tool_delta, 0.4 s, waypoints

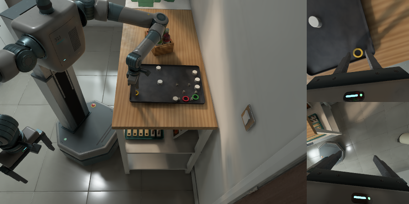R -403 791 287, 0 100 0, -45 0 -90, 128. L -75 1047 857, 0 100 0, -22 0 -98, 58. Base. Camera 1941, 3 80 59, 100 -4 0

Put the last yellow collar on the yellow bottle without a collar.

R500500500500500500500 L500500515500500500500 B500500500
